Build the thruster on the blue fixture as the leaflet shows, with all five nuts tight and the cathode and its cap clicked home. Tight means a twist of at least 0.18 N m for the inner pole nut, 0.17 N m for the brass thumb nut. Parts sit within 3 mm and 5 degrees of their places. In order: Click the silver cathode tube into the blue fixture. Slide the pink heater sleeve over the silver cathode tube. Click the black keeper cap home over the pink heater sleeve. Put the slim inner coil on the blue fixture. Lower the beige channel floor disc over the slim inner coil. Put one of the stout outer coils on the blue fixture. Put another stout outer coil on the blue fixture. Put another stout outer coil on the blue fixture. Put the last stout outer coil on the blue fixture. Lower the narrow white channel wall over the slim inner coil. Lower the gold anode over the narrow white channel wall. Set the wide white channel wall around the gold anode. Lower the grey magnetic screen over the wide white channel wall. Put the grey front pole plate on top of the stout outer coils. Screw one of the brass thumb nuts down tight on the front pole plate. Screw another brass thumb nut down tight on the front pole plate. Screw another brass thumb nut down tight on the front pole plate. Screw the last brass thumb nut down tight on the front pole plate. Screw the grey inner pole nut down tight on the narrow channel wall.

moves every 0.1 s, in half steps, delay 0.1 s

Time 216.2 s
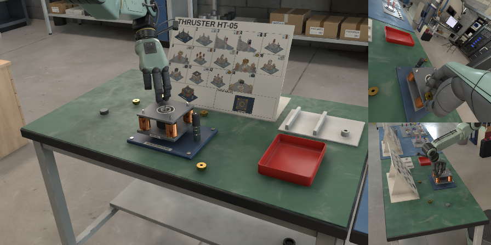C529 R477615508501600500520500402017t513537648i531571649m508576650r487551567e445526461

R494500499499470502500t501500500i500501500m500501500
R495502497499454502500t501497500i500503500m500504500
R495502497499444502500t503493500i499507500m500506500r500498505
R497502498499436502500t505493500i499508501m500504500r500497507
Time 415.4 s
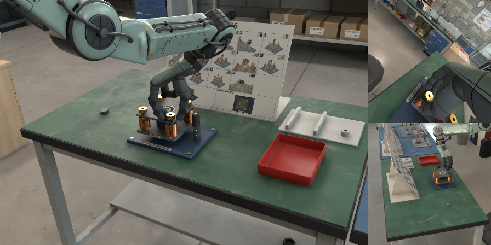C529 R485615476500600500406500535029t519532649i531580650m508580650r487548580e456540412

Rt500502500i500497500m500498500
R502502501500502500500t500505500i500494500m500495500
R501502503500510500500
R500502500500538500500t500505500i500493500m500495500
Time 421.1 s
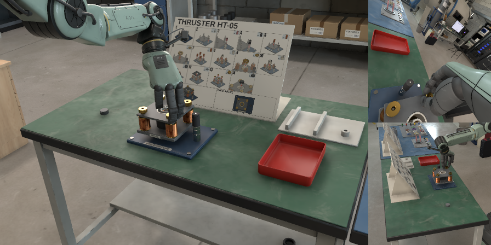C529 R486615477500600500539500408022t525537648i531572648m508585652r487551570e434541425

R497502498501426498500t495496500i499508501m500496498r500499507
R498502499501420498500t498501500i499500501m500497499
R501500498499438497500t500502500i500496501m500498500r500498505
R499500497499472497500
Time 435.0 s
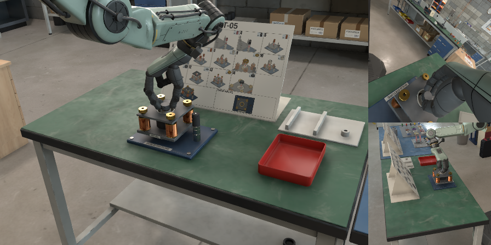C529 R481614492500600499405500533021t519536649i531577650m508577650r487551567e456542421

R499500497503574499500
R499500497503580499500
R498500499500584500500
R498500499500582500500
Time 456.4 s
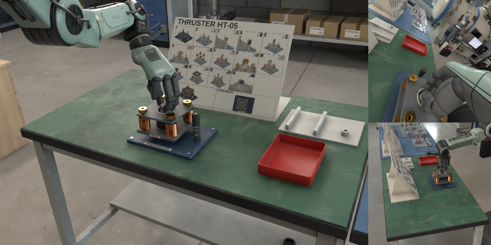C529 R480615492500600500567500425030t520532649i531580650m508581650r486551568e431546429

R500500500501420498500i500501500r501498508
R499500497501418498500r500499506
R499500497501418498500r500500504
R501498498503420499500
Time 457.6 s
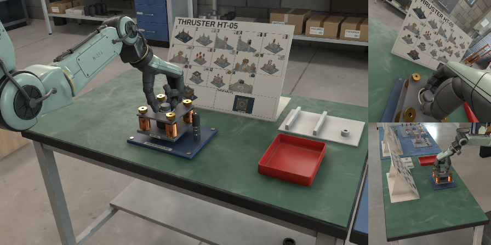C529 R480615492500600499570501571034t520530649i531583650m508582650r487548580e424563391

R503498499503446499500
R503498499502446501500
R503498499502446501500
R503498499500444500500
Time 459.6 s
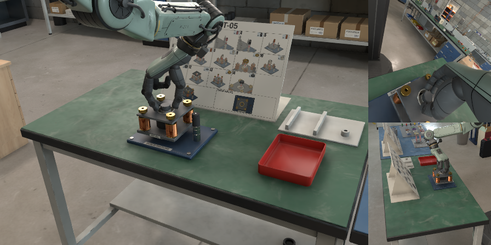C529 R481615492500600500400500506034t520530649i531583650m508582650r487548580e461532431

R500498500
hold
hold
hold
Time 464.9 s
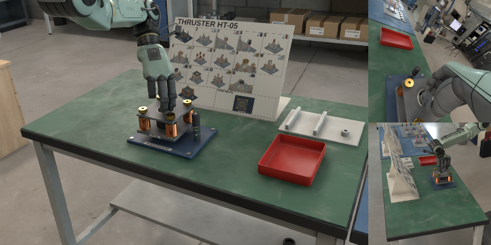C529 R481615493500600500526500403023t519535649i531577650m508577650r487552567e441529445

R499502502500476500500t501500500i500501500m500501500
R500500500500458500500t500499500i500501500m500501500
R498500499500448500500t500495500i500505500m500504500r500500501
R498500499500442500500t500495500m500505499r500498505
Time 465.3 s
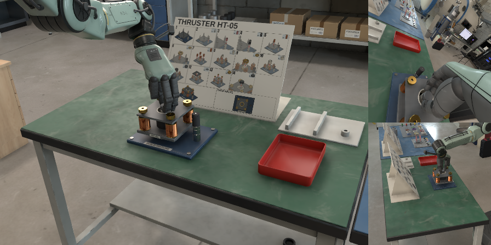C529 R481615493499600500551500414026t519534649i531579650m508580650r487552568e436538438

R498502499501434498500r500497508
R498502499501428498500m500501499r500497508
R497500498501424498500m500499500r500499507
R498500496501420498500
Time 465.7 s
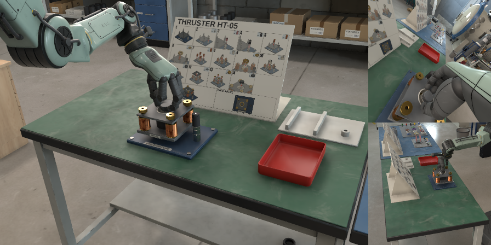C529 R480615493499600500588500452034t519530648i531583650m508583649r487548577e428551421

R499502497501420498500r500500503
R499502497501420498500
R499500497501422498500
R499500497502428501500
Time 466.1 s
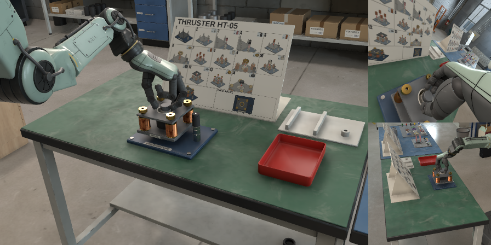C529 R480615492500600499599500511033t519530648i531583650m508582650r487548580e424559403

R501500498502432501500
R501500498503436499500
R501502498503440499500
R501502498502444501500
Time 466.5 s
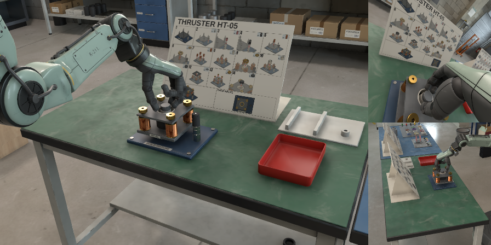C529 R480615492500600499582500557033t519530648i531583650m508582650r487548580e423562393

R501500498502444501500
R503500499502446501500
R503500499502446501500
R503500499500446500500
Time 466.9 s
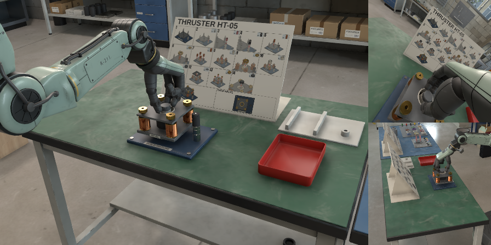C529 R480615492500600499551500586033t519530648i531583650m508582650r487548580e425563390

R502500501500446500500
R502500501502446501500
R501500498502444501500
R501500498499442502500
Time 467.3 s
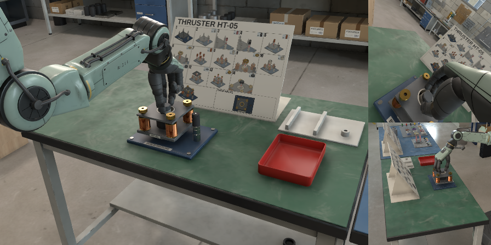C529 R480615492501600500511500599033t519530648i531583650m508582650r487548580e430561393

R503500499499438502500
R503500499499434502500
R503500499499430502500
R502500501499424502500
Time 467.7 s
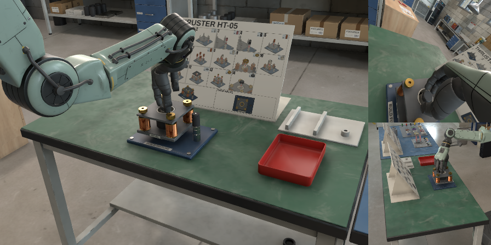C529 R481615492501600500462500592033t519530648i531583650m508582650r487548580e440557401

R502500501499420502500
R502500501497420501500
R502500501497422501500
R500500500497426501500i500499499
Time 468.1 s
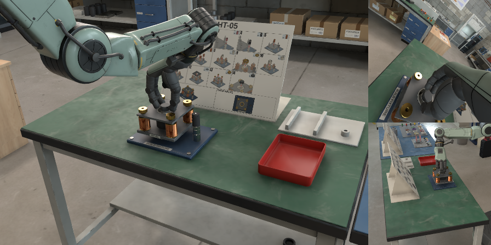C529 R481615492501600501416500554033t519530648i531583650m508582650r487548580e453547416

R500500500497434501500
R500498500497440501500
R500498500498448499500
R500498500498470499500
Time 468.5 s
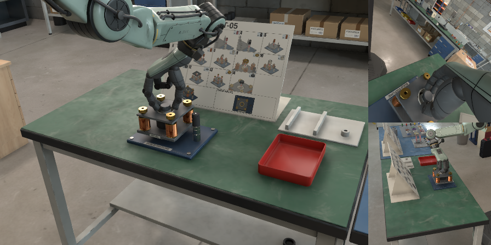C529 R481615492500600501401500510033t520530648i531582649m508582650r487548580e461533430

hold
hold
hold
hold
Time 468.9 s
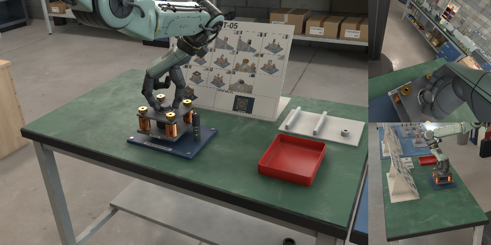C529 R481615492500600500400500506033t520530648i531582649m508582650r487548580e461532431

Rt500501500m500498500
R499502502500506500500t500505500i500496500m500495500
R500500500500526500500t500508500i500493500
R499500497500548500500t500504500i500491500m500495500
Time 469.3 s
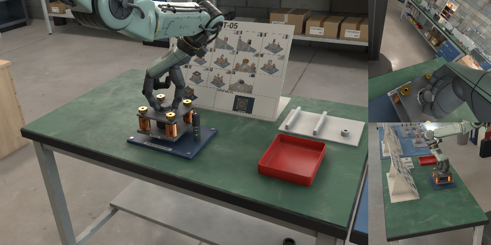C529 R481615492500600500401500515025t520534649i531579650m508579650r487548580e460535429

R499500497502558501500t500503500i500496500m500495500
R499500497502566501500i499500499m500498499
R501500498500572500500t501510497i499499499m500496498r500501497
R500502500501578498500t502516495i499495498m500493496r500500496
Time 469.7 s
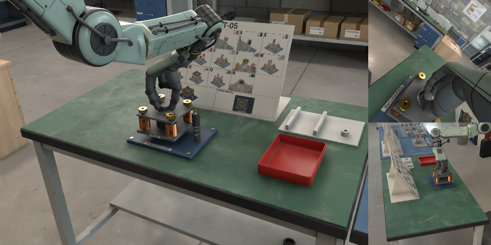C529 R481615492500600499420500560022t520536649i531577649m508578650r487548579e452548414

R500502500503580499500t502516495i499493498m499491496
R498500499503580499500i499492498m499491497r500500497
R497500501501576498500t501515496r500500497
R499500502501572498500r500500497
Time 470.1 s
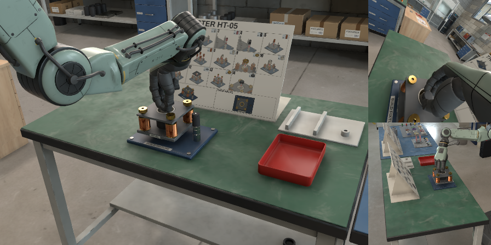C529 R481615492500600499469501595020t520538648i531576649m508577650r487549574e439558400

R500500500503566499500r500501497
R500500500501562498500r500501497
R500500500500560500500
R499500502500558500500r500501497
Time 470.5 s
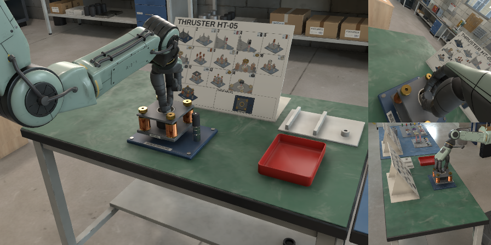C529 R480615492499600500517501598020t520537648i531576649m508577650r487550571e429562392

R499500502501556498500
R500500500501554498500
R500500500500554500500t500516495r500501498
R500500500500554500500
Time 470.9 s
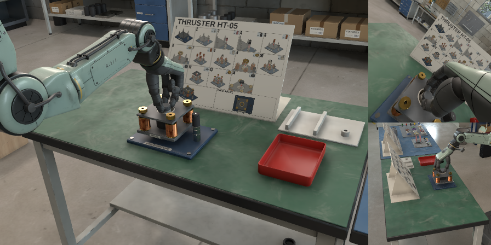C529 R480615492500600500556500583020t520537648i531576649m508577650r487551568e425563390

R500500500500554500500
R500498500500554500500
R499500502498556499500
R499500502498560499500
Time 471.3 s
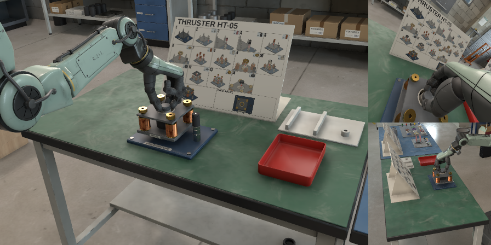C529 R480615492500600500585500552020t520537648i531576649m508577650r487551567e423562393

R500500500500564500500
R500500500500566500500
R500500500497570501500
R502500501497576501500
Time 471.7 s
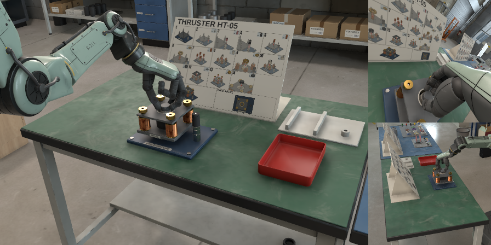C529 R480615492500600500600500504020t520538648i531576649m508577650r487551567e424559405

R502500501500580500500
R500500500500580500500
R502500501499580502500
R502500501499576502500
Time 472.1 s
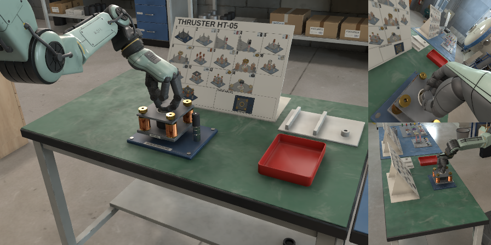C529 R480615493501600501584500445020t519537648i531575649m508577650r487551567e429550423

R500500500499572502500
R500500500499566502500
R500500500499556502500
R500500500499550502500
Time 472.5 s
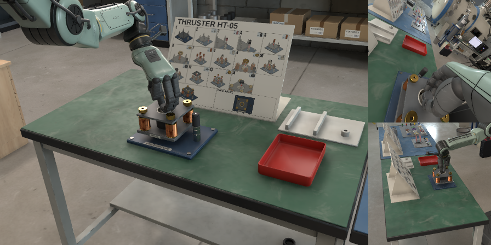C529 R481615493501600500547500412020t519538648i531576649m508577650r487551567e436537439

R500500500499548502500
R500500500499530502500
R500500500499510502500
hold
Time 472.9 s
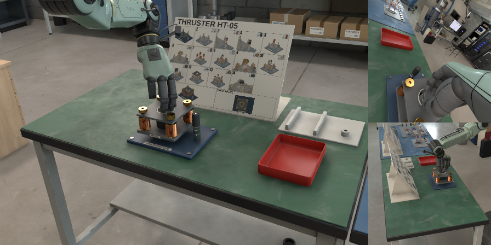C529 R481615493500600499525499403020t519538648i531576649m508577650r487551567e441528447

hold
Rt501512497i499495499m500493497
R498500499500498500500t500505499i499498500m500497499
Rt500499500i500501500m500501500
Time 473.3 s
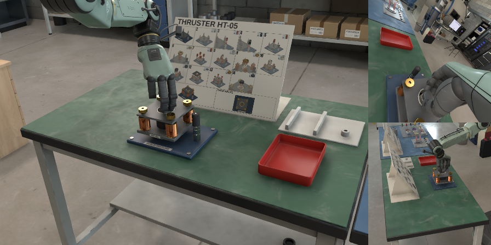C529 R481615493500600499525499403020t520537648i531576650m508577650r487551567e441528446

R498500499500494500500
R500500500502476501500m500501500
R498500499500458500500t500499500i500501500m500501500
R498500499501448498500t500498500i500502500m500503500
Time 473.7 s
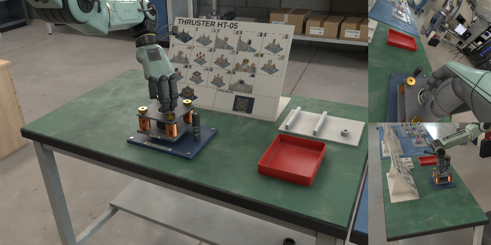C529 R481615493500600500542500409024t520535648i531578650m508579650r487551567e437535441

R498500499501440498500t499496500i500504500m500504500
R498500499501434498500i500504500m500503500
R500500500500430500500t500498500i500502500m500501500r500500501
R500500500500424500500t500499500r500498506
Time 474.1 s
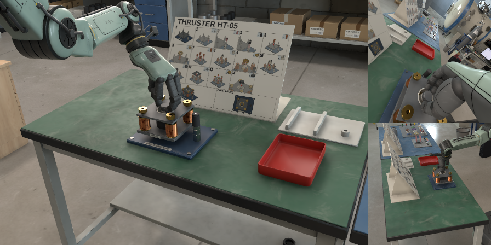C529 R480615493499600500580500440031t519532648i531582650m508582650r487551567e430548426

R501500498501420498500t500499500
R499500497501418498500t500498500r500499506
R499500497501420498500r500499506
R501500498503424499500i500501500r500499506
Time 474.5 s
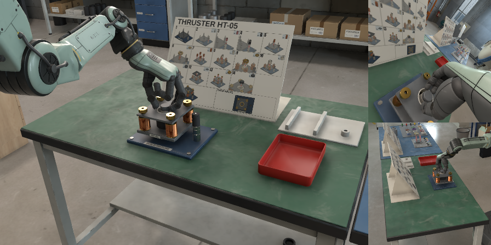C529 R480615492499600499600501504033t519530648i531582650m508582650r487549576e425558408

R501500498503428499500
R501500498503432499500
R501500498503436499500m501500500r500500501
R501500498503440499500
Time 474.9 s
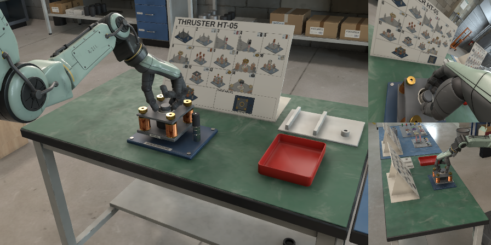C529 R480615492500600499588501547033t519530648i531583650m508582650r487548579e423562395

R502500501503442499500
R502500501502444501500
R503500499502446501500
R503498499502446501500
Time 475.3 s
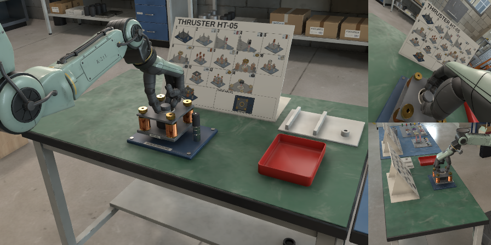C529 R480615492500600499560500580033t519530648i531583650m509582650r487548579e424563390

R503498499502446501500
R503500499502446501500
R503500499500446500500
R503500499500444500500
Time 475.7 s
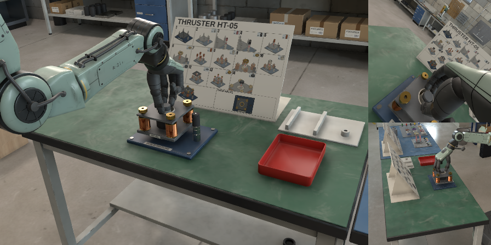C529 R480615492501600500522500598033t519530648i531583650m509582650r487548579e428562392

R503500499500442500500
R503500499499438502500
R503500502499434502500
R503500502499430502500
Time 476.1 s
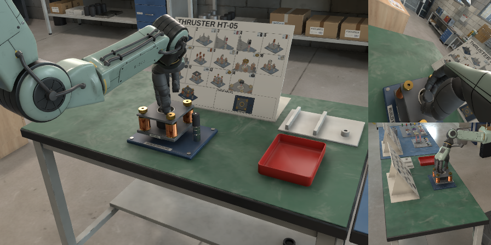C529 R481615492501600500475500597033t519530648i531583650m509582650r487548579e437559398

R503500499499424502500
R503500499499420502500
R502500501499422502500
R502500501497424501500
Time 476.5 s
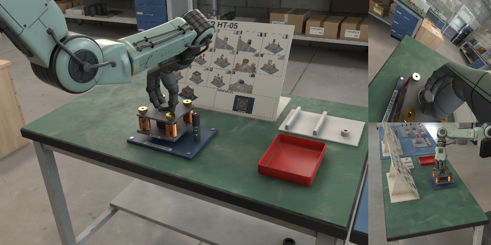C529 R481615492501600501425500566033t520530648i531583650m509582650r487548580e450550412

R502500501497426501500
R502500501497432501500
R500500500497440501500
R500500500497448501500
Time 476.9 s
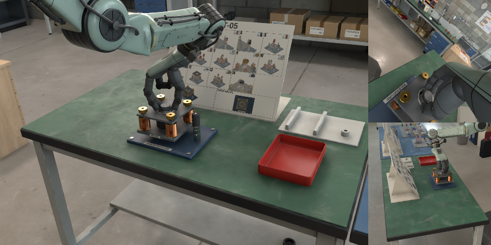C529 R481615492500600500402500520033t520530648i531583650m509582650r487548580e459537427

R500500500498470499500t500500501
hold
hold
R498500499499500502500
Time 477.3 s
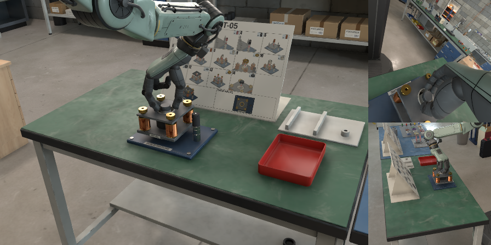C529 R481615492500600500400500507033t519530649i531583650m509582650r487548580e461532431

R500500500
R502500501500500500500t500500499
hold
hold
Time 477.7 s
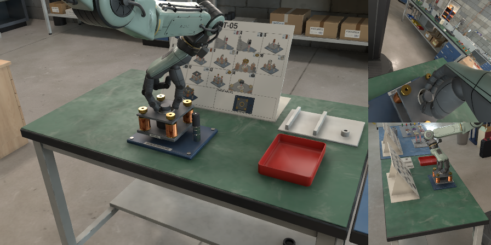C529 R481615492500600500400500506033t519530648i531583650m509582650r487548580e462531431

Rt500502500i500499500m500498500
R500500500500506500500t500506500i500495500m500495500
R500500500500526500500t500509500i500492500m500495500
R498500499500548500500t500504500i499496500m500495500
R499500497500558500500t500503500i499500500m500499500
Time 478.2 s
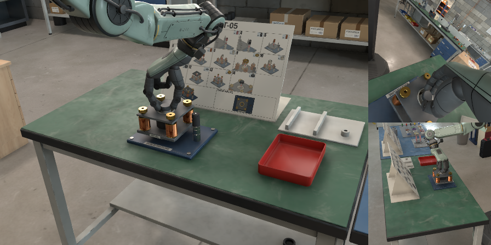C529 R481615492500600499403500525023t519536649i531577650m509578650r487548580e459538425

R499502497500566500500t502511497i499495498m499493497r500500499
R499502497502574501500t503526491i498487496m499486494r500500497
R498502499503578499500t505538483i497480493m499480491r500500496
R498500499501580498500
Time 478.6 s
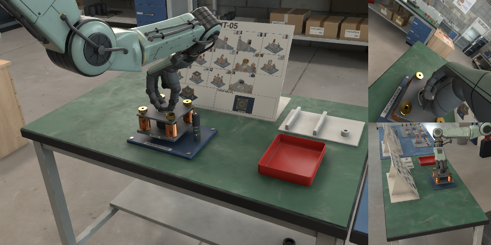C529 R481615492500600499430500572019t519538648i531576649m508576650r487548577e449551410

R498500499501580498500t505537484i497481494m499480491r500500497
R497500501503576499500r500500497
R497500501503572499500r500500497
R497500501500568500500t504535485i498482494m498481492r500501497
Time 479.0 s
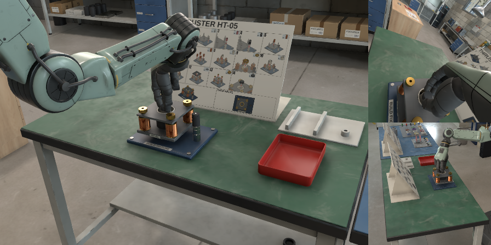C529 R481615492500600500482500598019t519538648i530576650m509576650r487548573e436559397

R497500501500562500500t504533486i498484494m499482492r500501497
R499500502501560498500t504531488i498485495m499483493r500501497
R499500502501558498500t504530488i497486495m500484493r500501497
R499500502501556498500t503529489i497487496m499485494
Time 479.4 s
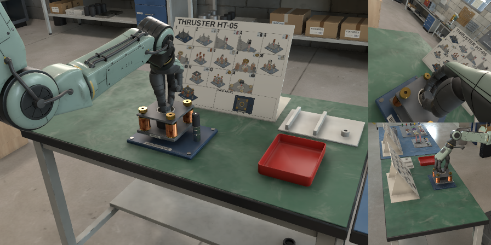C529 R480615492499600500528500596018t519538648i531575649m508576650r487550569e428562391

R499500502499556497500t503528490r500501498
R499500502498554499500t503527490i498487496r500502499
R499500502500554500500t503526490m500486494
R499500502500554500500i498488496
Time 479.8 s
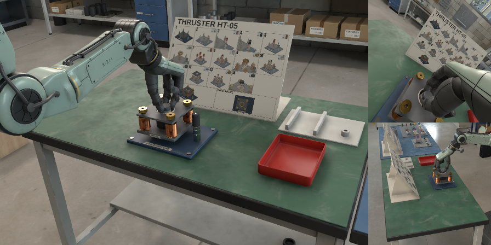C529 R480615492499600500565500576019t519538648i531575650m508576650r487552568e424563390

R499500502498554499500
R499500502498556499500t503527490i497487496m499485494
R499500502500560500500t503529489i497486495
R499500502500564500500
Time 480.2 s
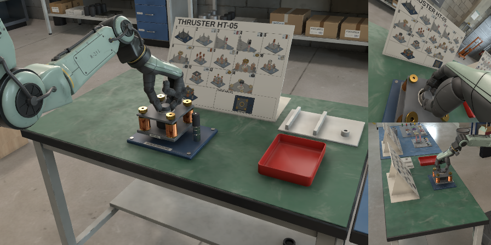C529 R480615492500600501591500542019t519538648i531575650m508576650r487552568e423562395

R499500502498566499500
R502500501497570501500m500484493
R502500501499576502500
R502502501499578502500
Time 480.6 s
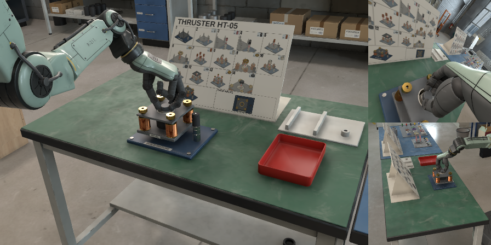C529 R480615492500600501599500488019t519538648i531575649m508576650r487552568e425557409

R502502501497580501500m499484493
R502500501497582501500
R502500501499578502500
R502502501499572502500
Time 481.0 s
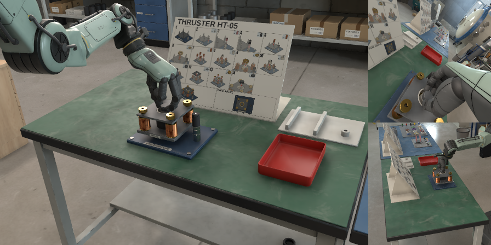C529 R481615493501600501575500434019t518538648i531575649m508577650r487552568e430547428

R500500500498566503500
R501502498498558503500t505530488
R503502499499552502500
R501502498499548502500
